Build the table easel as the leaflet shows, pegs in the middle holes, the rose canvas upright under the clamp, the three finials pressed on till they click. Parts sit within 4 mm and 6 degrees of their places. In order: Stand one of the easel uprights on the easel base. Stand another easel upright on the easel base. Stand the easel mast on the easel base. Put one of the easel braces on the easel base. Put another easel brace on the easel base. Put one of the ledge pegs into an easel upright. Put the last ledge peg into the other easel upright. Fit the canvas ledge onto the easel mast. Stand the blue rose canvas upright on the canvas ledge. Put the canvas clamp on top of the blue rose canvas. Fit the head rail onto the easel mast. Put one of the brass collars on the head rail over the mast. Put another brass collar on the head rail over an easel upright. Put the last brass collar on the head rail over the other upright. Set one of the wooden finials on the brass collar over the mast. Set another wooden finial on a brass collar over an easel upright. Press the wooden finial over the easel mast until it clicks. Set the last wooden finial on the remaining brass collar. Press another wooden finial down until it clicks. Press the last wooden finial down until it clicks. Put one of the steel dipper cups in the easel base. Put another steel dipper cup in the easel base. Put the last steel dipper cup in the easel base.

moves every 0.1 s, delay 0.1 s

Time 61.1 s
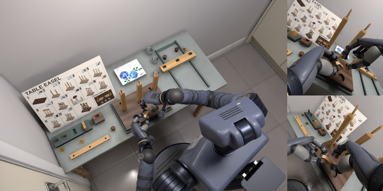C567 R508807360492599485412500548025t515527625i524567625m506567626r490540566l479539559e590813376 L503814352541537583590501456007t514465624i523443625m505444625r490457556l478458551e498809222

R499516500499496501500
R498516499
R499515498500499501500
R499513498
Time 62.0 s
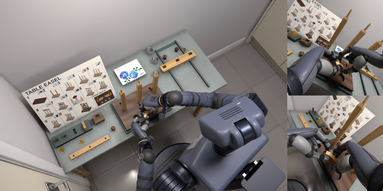C567 R507817359491598483410499543025t515527625i524567625m506567626r490540566l479539559e598815374 L503814352541537583590501456007t514465624i523443625m505444625r490457556l478458551e498809222

Rt500505500i500495500m500494500
Rt500505500i500495500m500494500
Rt500505500i500495500m500494500
Rt500505500i500495500m500494500
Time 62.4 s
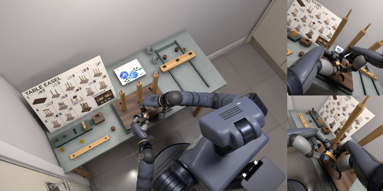C567 R507817359491598483410499543013t515533625i524561625m506560626r490540566l479539559e598815374 L503814352541537583590501456007t514465624i523443625m505444625r490457556l478458551e498809222

Rt500500499i500494500m500499499
Rt500506498i499498499m500496498
Rt501515495i498495497m499492496r500500498l500500498
Rt502522492i498492496m499489495r500500497
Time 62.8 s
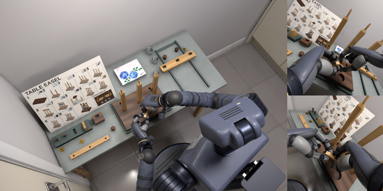C567 R507817359491598483410499543009t515533625i524557626m507557626r490540566l479539559e598815374 L503814352541537583590501456007t514465624i523443625m505444625r490457556l478458551e498809222

Rt503523491i498490496m499489494r500500497l501500497
Rr500500497
Rt502521492m499488494r500500497l501501498
Rr500500497l500500498
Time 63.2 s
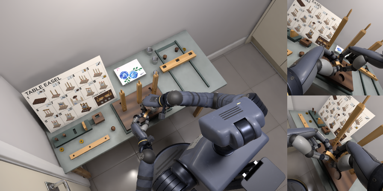C567 R507817359491598483410499543007t515536624i524557625m507557626r490540562l479539556e598815374 L503814352541537583590501456007t514465624i523443625m505444625r490457556l478458551e498809222

Rr500500497l500500498
Lt500490497i500504499m500507497
Rr500501497l500501498 Lt500499500i500501500m500501500
Lt500502500i500499500m500499500
Lt500502500i499497500m500497500
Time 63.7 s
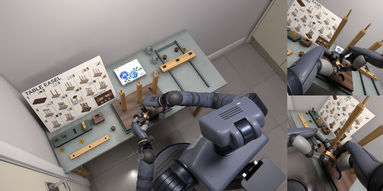C567 R507817359491598483410499543007t515536624i524557625m507557626r490541558l479540553e598815374 L503814352541537583590501456009t515467625i523443626m505443626r490457556l478458551e498809222

Rr500501499l500501498 Lt500503499i500496499m500496499
Lt500507500i500492500m500491500r500501502l500501501
Lt500505500m500493500r500502506l501502505
Rr499501499 Lm501495500r500501504l500501503
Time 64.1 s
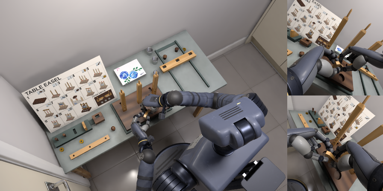C567 R507817359491598483410499543007t515536624i524557625m507557625r490542557l478541551e598815374 L503814352541537583590501456020t515472624i523436625m505436625r490458557l478458551e498809222

Lr500501503l501502505
Lr500501505l500501504
Li501500500
Lr500500504
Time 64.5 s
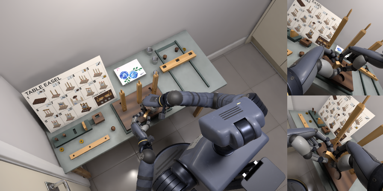C567 R507817359491598483410499543007t515536624i524557625m507557625r490542556l478541551e598815374 L503814352541537583590501456025t515473624i523434626m506434625r490460563l478461558e498809222

Ll501500501
Ll501500501
hold
Lt501499500
L498498496
L494494487
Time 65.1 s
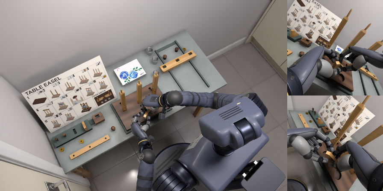C567 R507817359491598483410499543007t515536624i524557625m507557625r490542556l478541551e598815374 L503814352541537583590501456024t515473624i524434626m506434625r490460566l479461559e498809222

L490492481499500500500
L487491479498500500500
L484494486495499502500
L481501499490497504500
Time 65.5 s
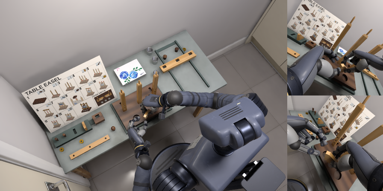C567 R507817359491598483410499543007t515536624i524557625m507557625r490542556l478541551e598815374 L498810344540539583590501456024t515473624i524434626m506434625r490460566l479461559e494803214

L477505507486496505500
L475507510483495506500
R504501504500498500500 L475507510483495506500
R513503511499495501500 L475507510483495506500e477503533
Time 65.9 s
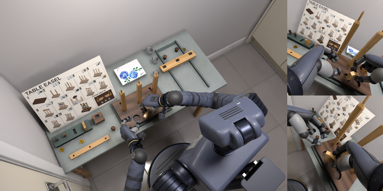C567 R507817359491598483409499542007t515536624i524557625m507557625r490542556l478541551e598815374 L487813346531559574592499462024t515473624i524434626m506434625r490460566l479461559e482801221

R524506518499492502500 L475507510482495506500
R534507523499490503500 L475507511482496506500
R540508526499488503500 L474507512483498506500
R542508529500487503500 L472506513483500506500
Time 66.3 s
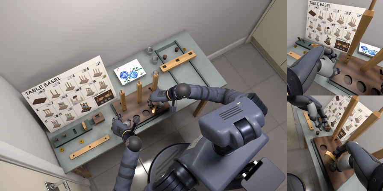C567 R517819366490598481405497532007t515536624i524557625m507557625r490542556l478541551e613813379 L477817350522577560595498468024t515473624i524434626m506434625r490460566l479461559e474802236

R539507533500485502500 L472505513485505505500
R534505537500483501500 L475504512488511503500
R526504540500482500500 L479502510491515500500
R516503539500482499500 L484499508494517498500
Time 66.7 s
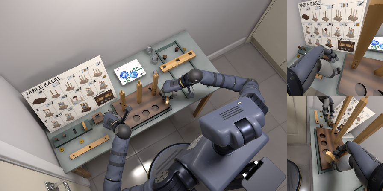C567 R535822383493598480400494506007t515536624i524557625m507557625r490542556l478541551e638800387 L464820355521591537591496458024t515473624i524434626m506433625r490460566l479461559e466799248

R505502538500482498500 L486498507497518498500
R495502536499482497500 L488499506498518497500
R484502533498482497500 L488499506498518497500
R472503529497482496500 L488498507498518497500
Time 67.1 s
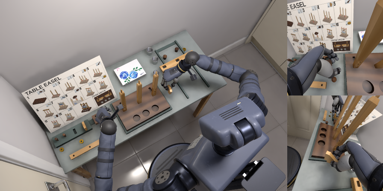C567 R537823399502597477402497479007t515536624i524557625m507557625r490542556l478541551e636793396 L459820358533591524576490435024t515473624i524434626m506433625r490460566l479461559e460792250

R464504522496483495500 L489498507497518497500
R459505515495485496500 L489499507497518497500
R464505510495488497500 L489499507498518497500
R477505509496492498500 L490498507498518497500
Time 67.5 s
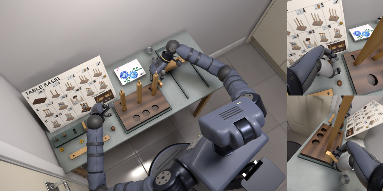C567 R521825408513595472410500456007t515536624i524557625m507557625r490542556l478541551e609792403 L454819360542590510554484418024t515473624i524434626m506433625r490460566l479461559e456788255

R489504507498495499500 L491498507498518497500
L491498507498518497500
L488499506498518499500t500501500i500499500m500499500
L484500503500517501500
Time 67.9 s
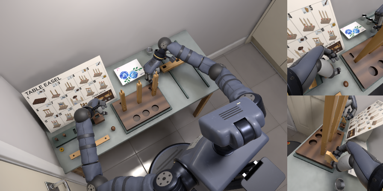C567 R517826410517594470414500450007t515536624i524557625m507557625r490542556l478541551e597790403 L450818363547588495529479407024t515473624i524434626m506433625r490460566l479461559e454785265

L484502500503517502500
L485504496504517503500
L487505493505517505500
L488505492506517505500
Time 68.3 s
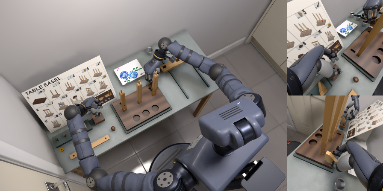C567 R517827410517594470413500450007t515536624i524557625m507557625r490542556l478541551e597790403 L443820362541590486504483401026t515474624i524433626m506433625r490460566l479461559e453782272

L489504492506517505500
L489503493506517505500
L490503493505517505500
L490504492505517505500
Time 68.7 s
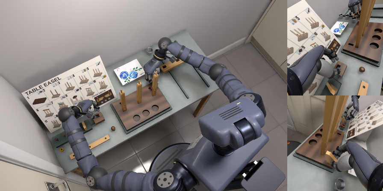C567 R517826410517594470413500450007t515536624i524557625m507557625r490542556l478541551e597790403 L437822359531594486479492403026t515474624i524433626m506433625r490460566l479461559e453781274

L490504492506517504500
L489503492506517504500
L489502492505517505500
L490503493505517505500
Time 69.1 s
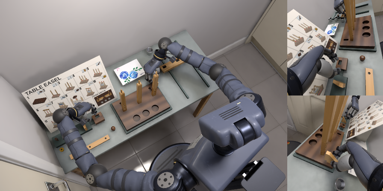C567 R517827410517594470413500450007t515536624i524557625m507557625r490542556l478541551e597790403 L432823355520597487455498411026t515474624i524433626m506433625r490460566l479461559e452780276

L490503493506517505500
L489502492506517505500
L489503491505517505500
L489504491505517505500
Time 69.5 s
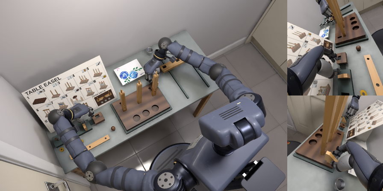C567 R517827410517594470413500450007t515536624i524557625m507557625r490542556l478541551e597790403 L427825352510599492433501426026t515474624i524433626m506433625r490460566l479461559e452778279

L489503492505517505500
L490504493505516504500
L491506494504513503500
L493508495502509503500
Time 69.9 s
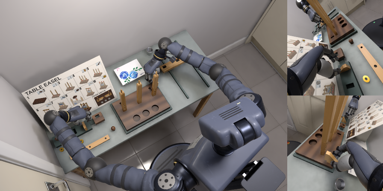C567 R517827410517594470413500450007t515536624i524557625m507557625r490542556l478541551e597790403 L423826349503600498418501443026t515474624i524433626m506433625r490460566l479461559e451775282

L496507497501506502500
hold
hold
hold
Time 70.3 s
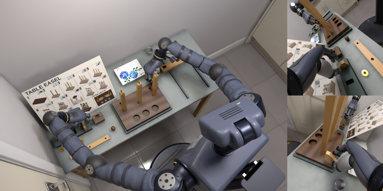C567 R517827410517594470413500450007t515536624i524557625m507557625r490542556l478541551e597790403 L421829348500600500413500451026t515474624i524433626m506433625r490460566l479461559e452774285

L500506500
L500513500
L500517500
L500517500
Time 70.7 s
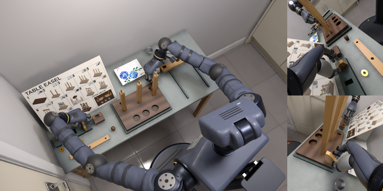C567 R517826410517594470413500450007t515536624i524557625m507557625r490542556l478541551e597790403 L421833348500600500413500451026t515474624i524433626m506433625r490460566l479461559e452775286

L501515500
L500513500
L500507500
hold
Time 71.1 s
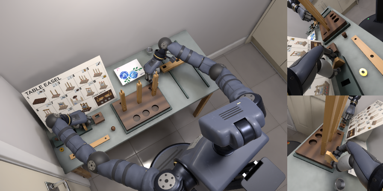C567 R517826410517594470413500450007t515536624i524557625m507557625r490542556l478541551e597790403 L421839348500600500413500451026t515474624i524433626m506433625r490460566l479461559e454776289

L500500500
Lt500495500i500505500m500504500
Lt500494500i500506500m500505500
Li500506500m500505500
Lt500495500i500506500m500505500
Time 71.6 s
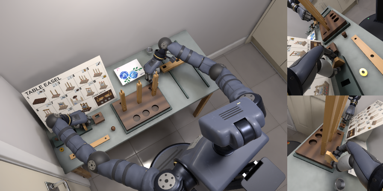C567 R517827410517594470413500450007t515536624i524557625m507557625r490542556l478541551e597790403 L421839348500600500413500451019t515470625i524437626m506436625r490460566l479461559e454776289

Lt500496500i500506500m500505500
Lt500495500i500506500m500505500
Lt499500500i499502499m500505500
Lt500495498i499504498m500502499
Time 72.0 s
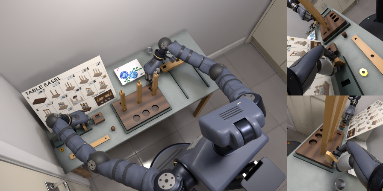C567 R517826410517594470413500450007t515536624i524557625m507557625r490542556l478541551e597790403 L421839348500600500413500451010t515466625i525442626m506441626r490460566l479461559e454776289

Lt501486495i498507497m499504497r500500498l500500498
Lt502478492i498510497m499507496r500500497
R499500499 Lt502477492i498512496m499509496l501500497
R493503494 Lt502479492r500500497
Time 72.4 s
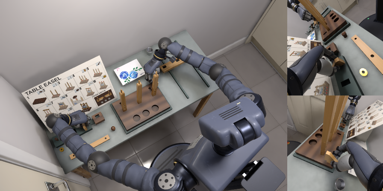C567 R517827410517594470413500450007t515536624i524557625m507557625r490542556l478541551e597790403 L421839348500600500413500451007t515465624i524443626m506442625r490460564l479461558e454776289

R487506488499500501500 Li497512495r500500497l501499498
R487507485 Lm500509495l500500498
R489508486499499501500 Lr500500497l500500498
R494508492
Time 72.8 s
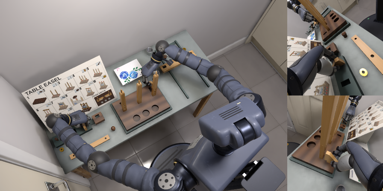C567 R512829406516594469413498450007t515536624i524557625m507557625r490542556l478541551e594792402 L421839348500600500413500451007t515464624i524443626m506442625r490460561l479460555e454776289

R499508496 Lt503480492m499509496r500499497l500499498
R501508499
R500509500
R500510500 Lr499499499l500499498
